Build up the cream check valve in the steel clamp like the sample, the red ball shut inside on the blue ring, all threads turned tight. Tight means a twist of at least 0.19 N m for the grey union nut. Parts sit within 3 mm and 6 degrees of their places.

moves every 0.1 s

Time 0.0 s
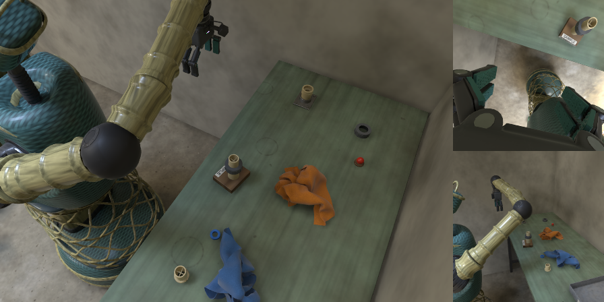C554 R482674460500600499448499414112e442639350

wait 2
R500500499
B500500501
R501500499 B500500503
R501499499 B499500504
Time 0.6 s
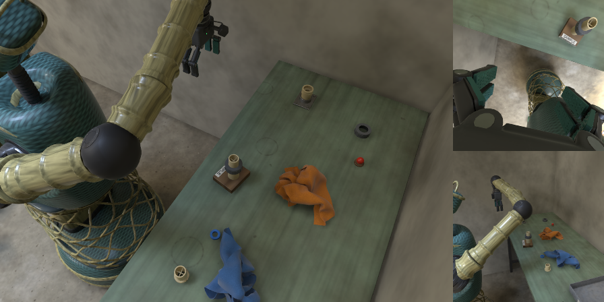C554 R482674460500600499449500414112e442639350

R501500498500501500500 B499500504
R500500497 B499500504
R501500496 B499500505
R502500496500501500500 B499500506
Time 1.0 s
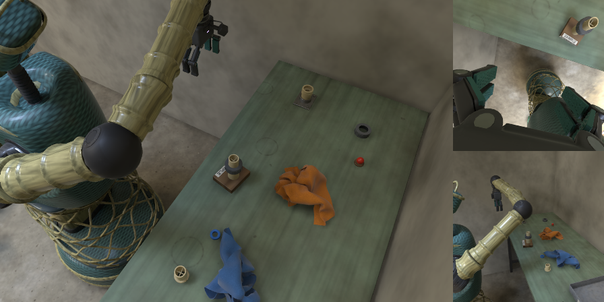C554 R482674461500600499449500414112e442639350

R502500495 B499500506
R502500494500501500500 B499500507
R502500494500501500500 B499500508
R502500494500501500500 B499500508
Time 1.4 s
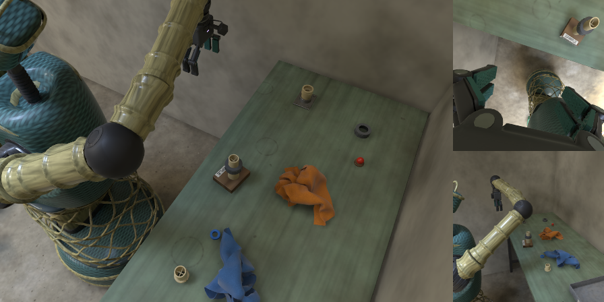C554 R482674462500600500449500414112e443639351

R503500493500502500500 B498500508
R503499491 B498500510
R503499491500502500500 B498500511
R504500491 B498500511
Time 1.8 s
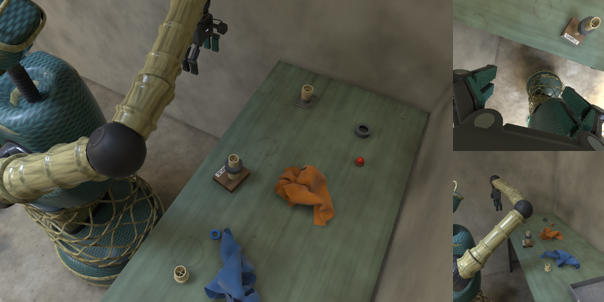C554 R482674462500600500450500414112e445639351

R504501490499502500500 B498500511
R504500489499502500500 B498500512
R504499489500502500500 B498500513
R504499488500503500500 B498500513
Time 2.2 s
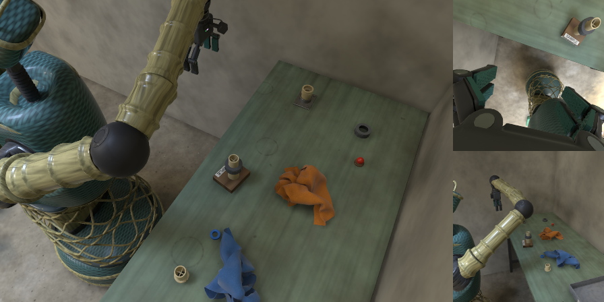C554 R482674463500600499450499413112e446640351

R504500487500503500500 B498500514
R505500487500502500500 B498500515
R506500487500502500500 B497500515
R505499486500503500500 B497500515
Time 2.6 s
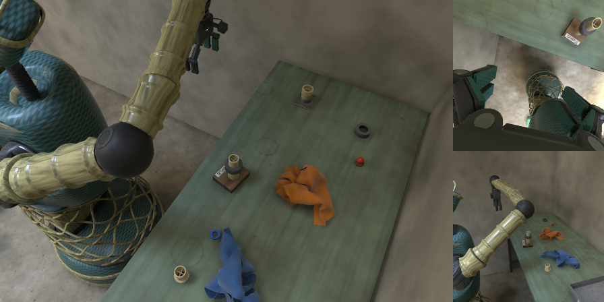C554 R482674463500600499451500413112e448640351

R504499486500503500500 B497500516
R506500485500503500500 B497500517
R507500484500503500500 B497500518
R506500483500503500500 B497500518
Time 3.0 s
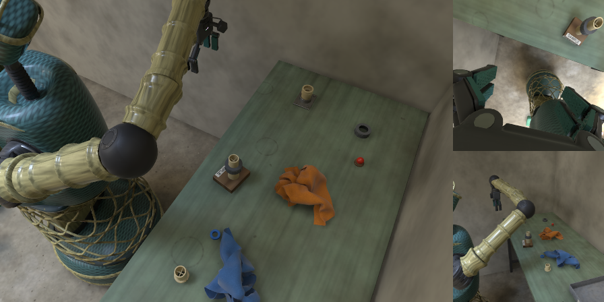C554 R482674464500600500451500413112e450641351

R506500483500504500500 B497500518
R507500482500504500500 B497500519
R507500482499503500500 B497500519
R507500482499503500500 B496500520
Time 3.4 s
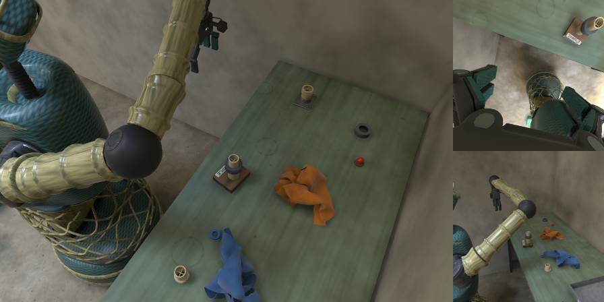C554 R482674464500600499451500413112e452641351

R507500482500504500500 B496500520
R507499481500504500500 B497500521
R508499479500504500500 B497500521
R508500480500504500500 B496500521
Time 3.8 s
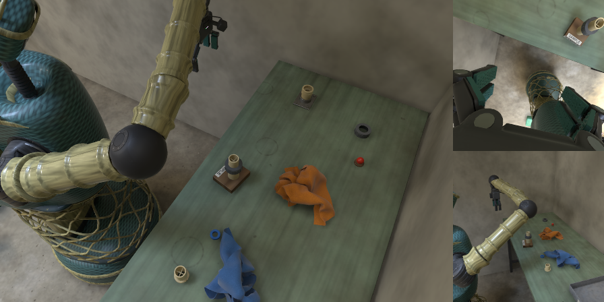C554 R482674465500600500452500412112e455642351

R507500480500504500500 B496500522
R507500479500504500500 B496500522
R509500479499505500500 B496500522
R508499478499505500500 B496500523
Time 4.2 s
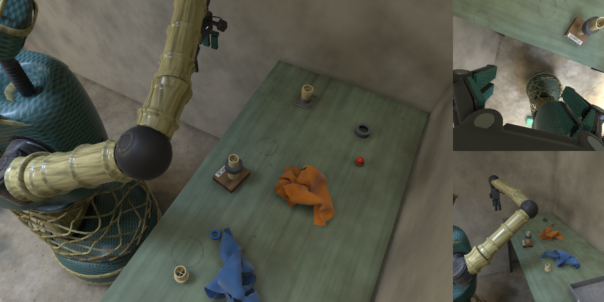C554 R482674466500600499452500412112e457643352

R507499479500504500500 B496500523
R508500478500504500500 B496500523
R509500477500505500500 B496500524
R509500477500505500500 B496500524
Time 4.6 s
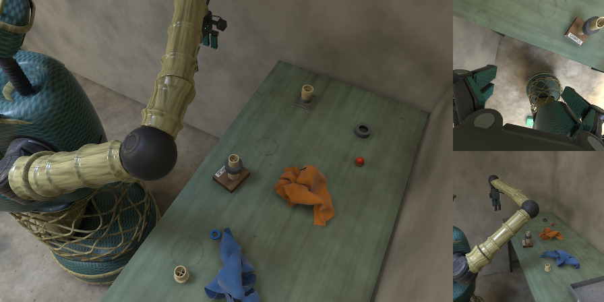C554 R481674466500600500452500412112e460644352

R509500477499504500500 B496500524
R509500476499504500500 B496500524
R508499477500505500500 B496500525
R509499477500505500500 B496500525
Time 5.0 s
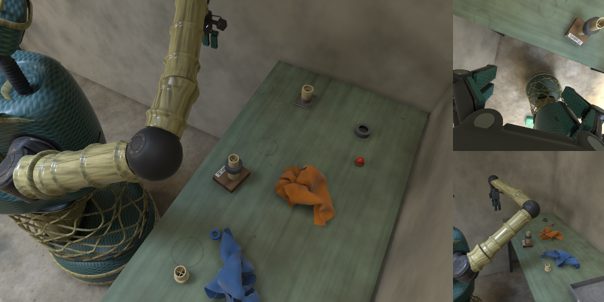C554 R481674467500600499452500412112e463645352

R509499477500505500500 B495500525
R509500476500505500500 B495500525
R508500475500505500500e498506479 B496500525
R510500475499505500500 B496500525
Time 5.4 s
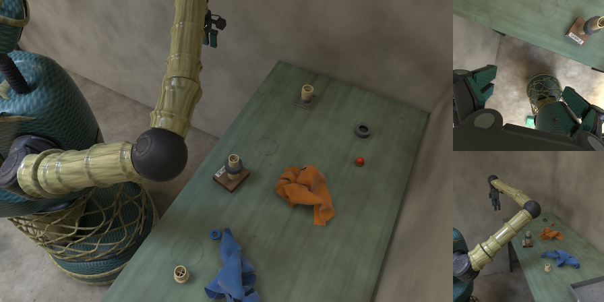C554 R481674467500600500452500412112e466646352

R511500476499505500500 B496500525
R508499476500504500500 B496500526
R509500475500505500500 B495500526
R510500475500505500500 B495500525
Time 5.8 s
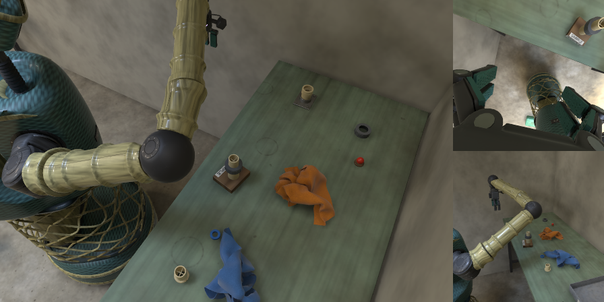C554 R481674468500600500453500412112e469648353

R509499476500505500500 B496500525
R509499476500505500500 B496500526
R510500476499505500500 B495500526
R509500475499505500500 B495500525
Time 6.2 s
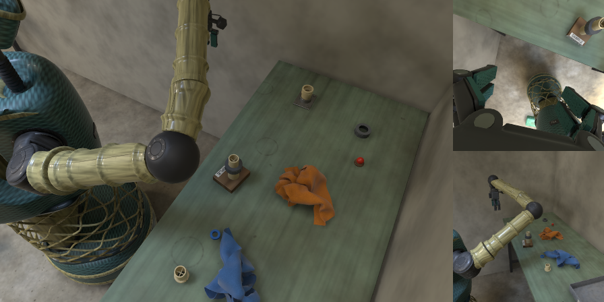C554 R481674468500600500453500412112e471649353

R508500475500505500500e497507478 B496500525
R510500475500505500500 B496500525
R511500475499505500500 B496500525
R508499476499505500500 B496500525
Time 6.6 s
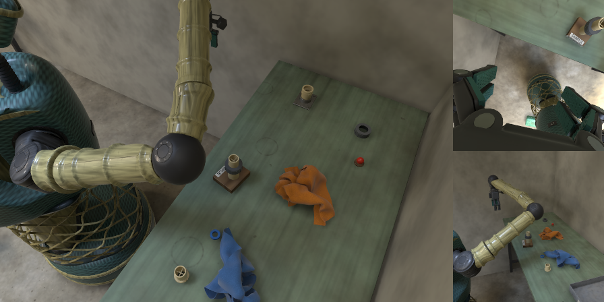C554 R481674468500600499453500412112e474652354

R508499476500505500500 B495500525
R510500476500505500500 B495500525
R509500475500505500500 B496500525
R509500476500505500500 B496500525
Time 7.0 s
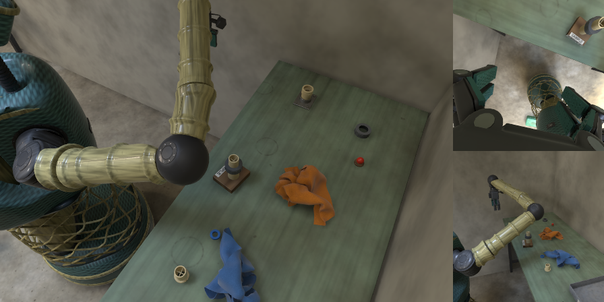C554 R481674468500600500453500412112e476654355

R509500476499505500500e497507480 B496500524
R509499476499504500500 B496500524
R509500477500504500500 B496500524
R509500477500505500500 B496500523
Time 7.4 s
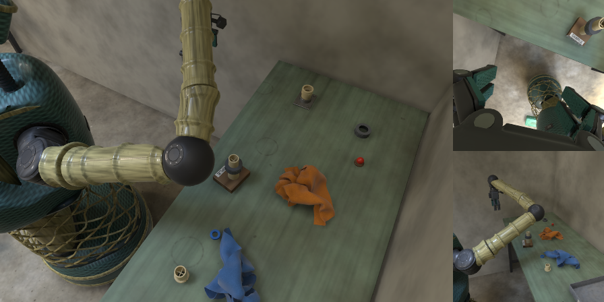C554 R481674468500600500453500412112e479656356

R509499477500505500500 B496500523
R509499477500505500500 B496500523
R508500478499505500500 B496500522
R508500477499504500500 B496500522
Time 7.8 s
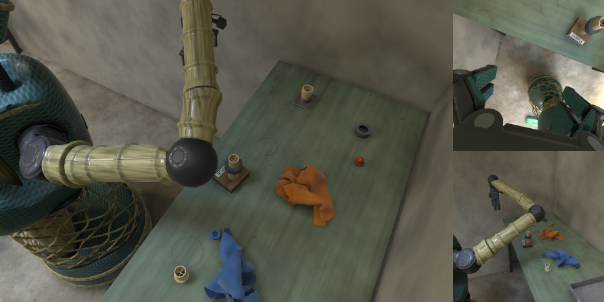C554 R481674468500600500452500412112e481658356

R508499478500504500500 B496500522
R508499479500504500500e497508482 B496500521
R507500479499504500500e497508482 B496500521
R507500479499504500500e497507483 B497500521
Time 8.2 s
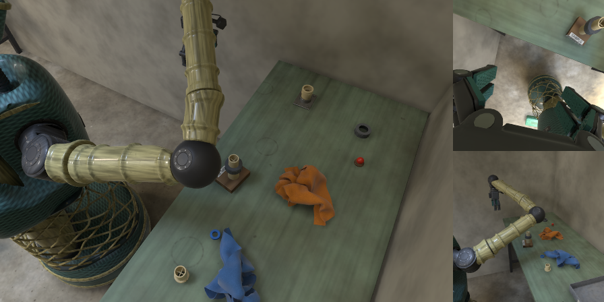C554 R481674468500600500453500412112e483662357

R508500480500504500500 B497500520
R508500481500504500500 B496500519
R507500480500505500500 B496500519
R506499481500504500500 B497500519
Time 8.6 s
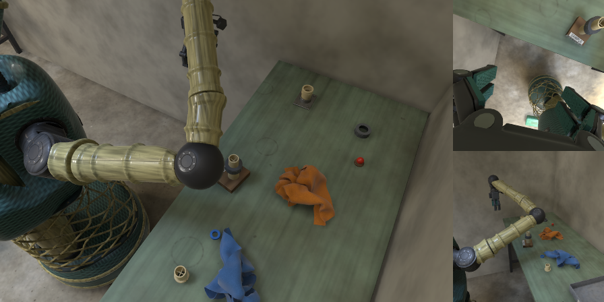C554 R481674467500600500453500412112e484664358

R507499482499503500500 B497500519
R507499482499504500500 B497500518
R506499482500504499500 B497500517
R505500482500503499500 B497500516
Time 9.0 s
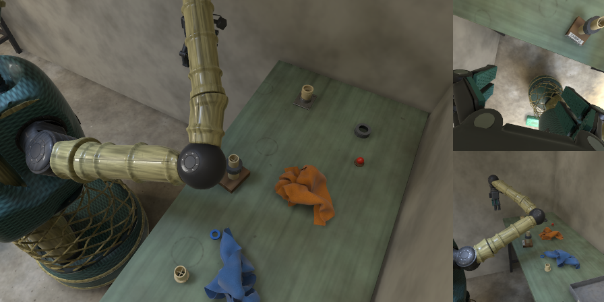C554 R481674467500600500452500412112e486666359

R506500483500503500500 B497500516
R506500484500504500500 B497500516
R505500484499504500500 B497500515
R505499485499503500500 B498500515
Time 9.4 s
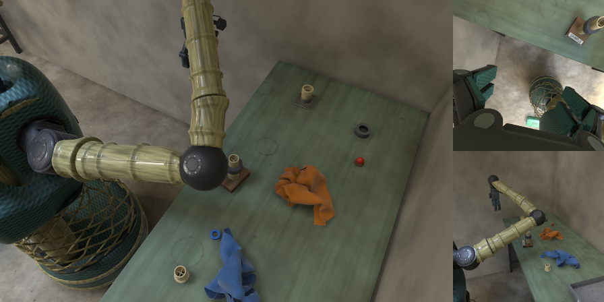C554 R481674467500600499452500413112e487669359

R505499485500502500500e494500485 B498500514
R505500486500503500500e493498483 B498500513
R504499485500503500500e494499485 B498500513
R504499488500502500500e495499487 B498500512
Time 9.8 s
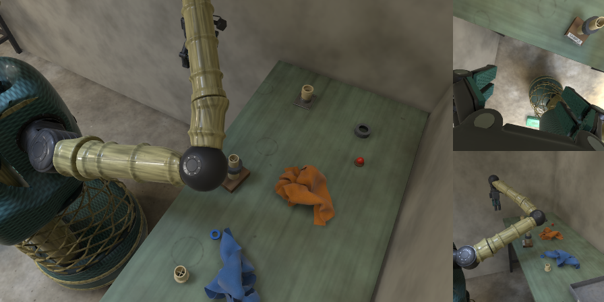C554 R481674466500600500452500413112e486669359

R505500488500502500500e495500487 B498500511
R504499487500503500500e495500488 B498500511
R503499489500503500500e496501489 B498500511
R503500490e496500490 B498500510
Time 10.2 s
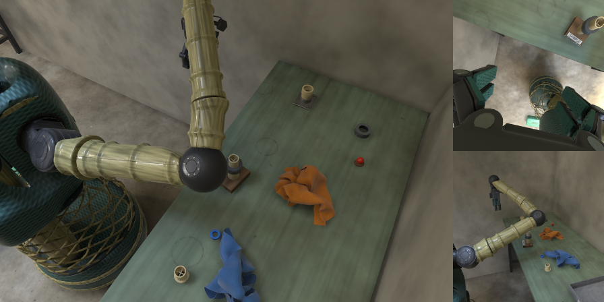C554 R481674466500600500451500413112e486669359

R504500490499502500500e496500489 B498500509
R503499490e496500490 B499500508
R503499491500502499500e497501492 B499500507
R503500492500502499500e497501491 B499500507
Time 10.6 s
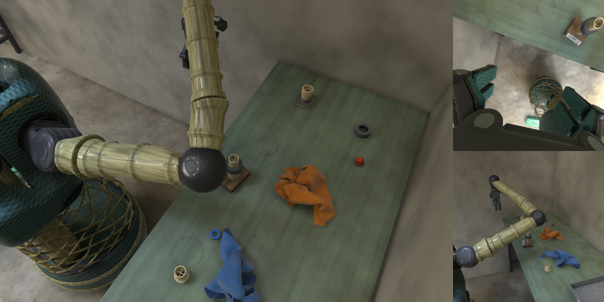C554 R482674465500600499451499413112e486669358

R502499492500502500500e497500492 B499500506
R501499494e497500493 B499500505
R501500494500501500500e498501495 B499500505
R501500495500501500500e498500495 B499500505
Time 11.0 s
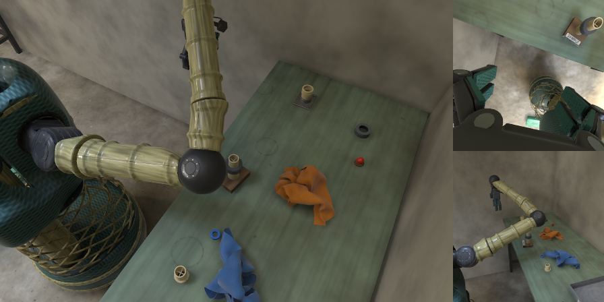C554 R482674464500600499451500413112e486670358

R501499495500501500500 B499500504
R501499496500501500500
R501500496 B500500502
R501500497
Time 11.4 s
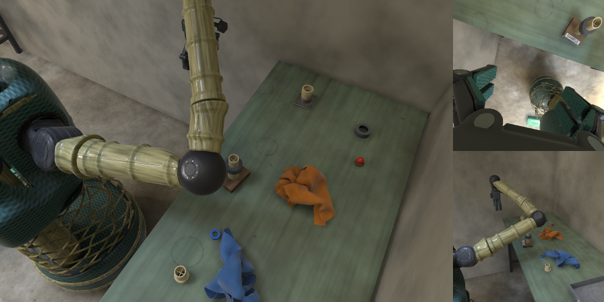C554 R482674464500600500451500413112e486670357

R500500498500501500500
R499499498
R499499498
hold
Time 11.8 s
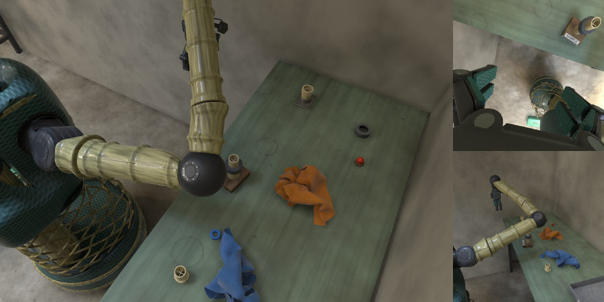C554 R482674463500600500450500414112e485671356

R500500500
hold
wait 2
B503500500
B512500500
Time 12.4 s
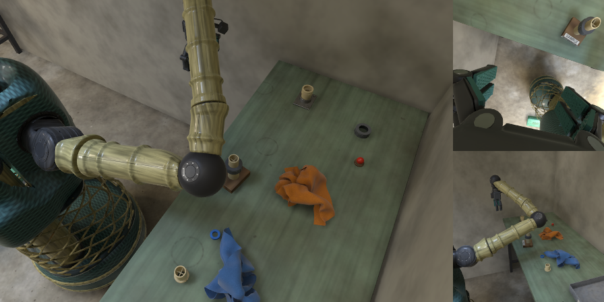C554 R482674463500600500450500413112e486671357

B524500500
B535500500
B545500500
B553500500
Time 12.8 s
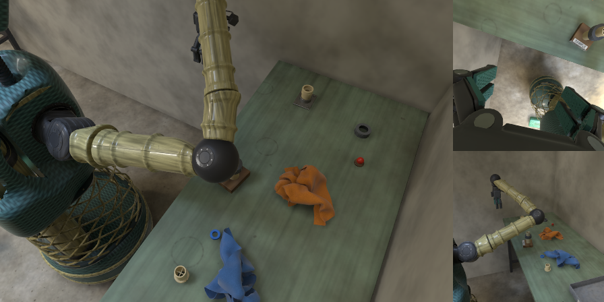C554 R491674474500600500450500413112e495671368

B559500500
B563500501
B565500501
B565500501
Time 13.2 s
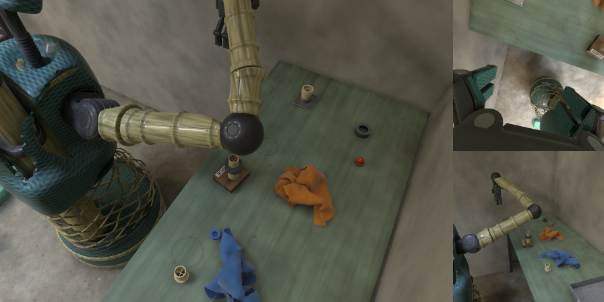C554 R509674496500600500450500413112e512671389

B561500501
B556500501
B548500501
B539500501
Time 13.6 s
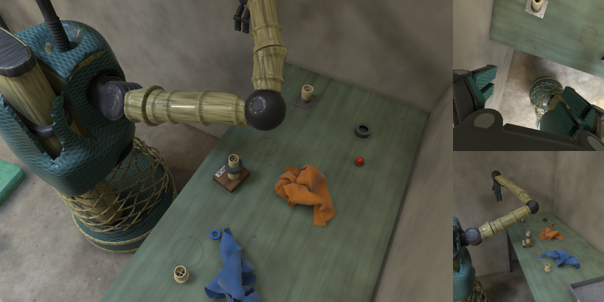C554 R524674515500600500450499413112e528671408

B528500500
B516500500
B507500498
B509500489
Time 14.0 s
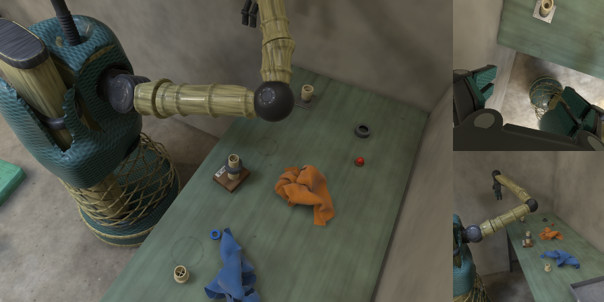C554 R530674521500600500450499413112e533671414

B519500476
R502501501 B530499463
B539498450
R500499498 B547497441
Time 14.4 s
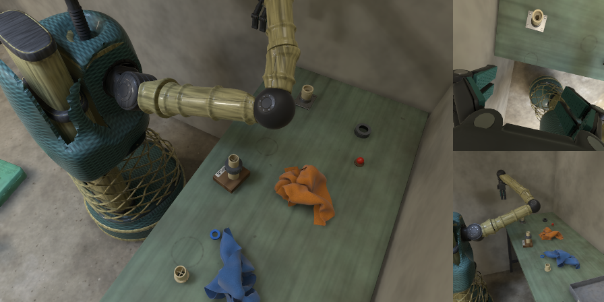C554 R541674512500600500441500419112e533671406

B554497435
B558496430
R500501501 B561496426
B561496427
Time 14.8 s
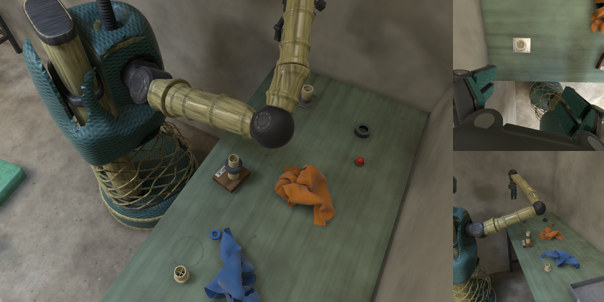C554 R560674491500600500426500433112e530671389

B558496429
B554496435
B548497444
B539498454
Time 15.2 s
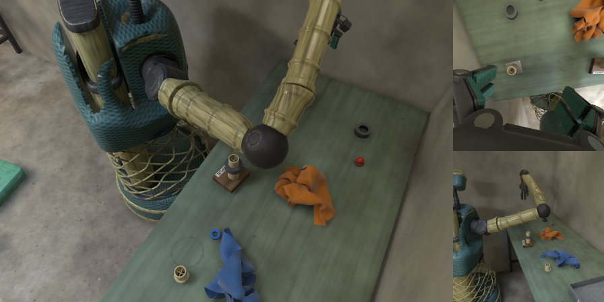C554 R574674468500600500414500450112e524671375

B529499465
R498498501 B519499478
B508499490
R500499503 B502499492
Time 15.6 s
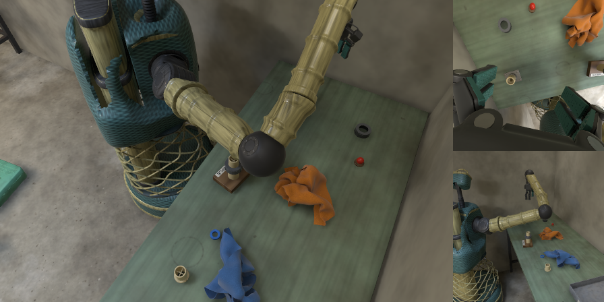C554 R579674460499600500410500456112e522671370

B500499484
R499500500 B499499472
R499500498 B499499461
B499499451
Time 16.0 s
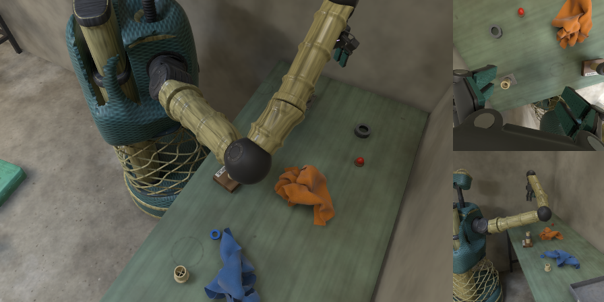C554 R573674448500600500407499463112e510671363

R499499500 B500499443
B500499436
R499500500 B500499430
B499499425
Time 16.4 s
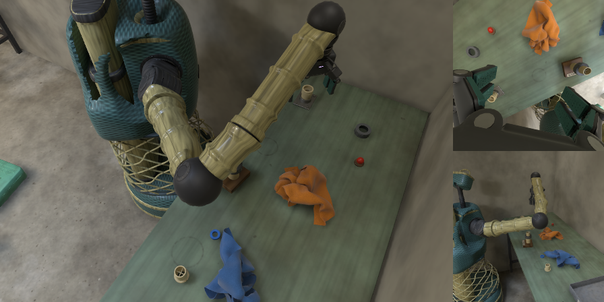C554 R556674421500600500402500481112e478671349

B499499423
R499499501 B500499422
B500499422
B499499425
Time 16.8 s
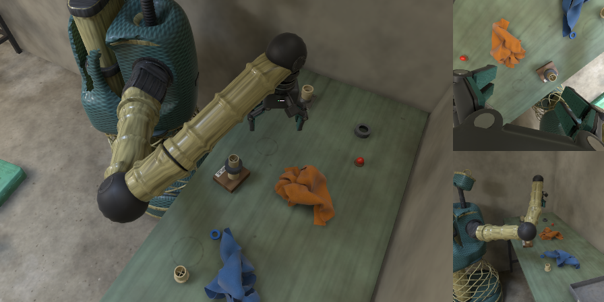C554 R529674392500600500400500505112e436671341

B499499429
B499499435
B499499442
B500499450
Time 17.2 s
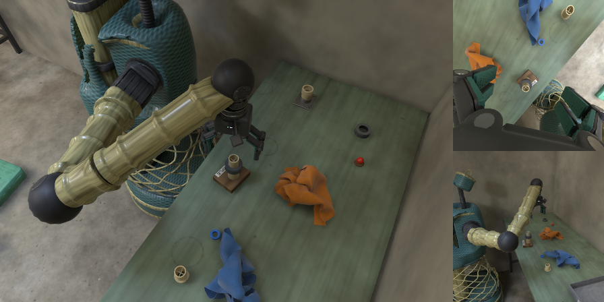C554 R501674374500600500403500524112e399671342

R501499501 B500499460
B499499472
R502500502 B499499483
R502500502
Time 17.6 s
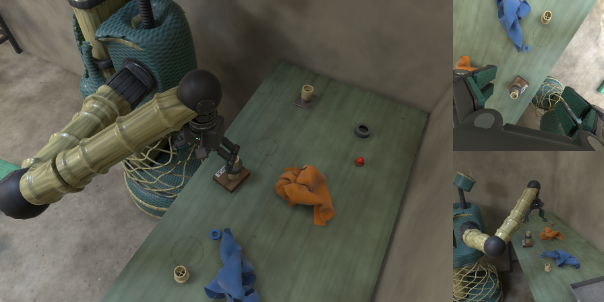C554 R487674368500600500406500533112e383671345

hold
hold
hold
hold
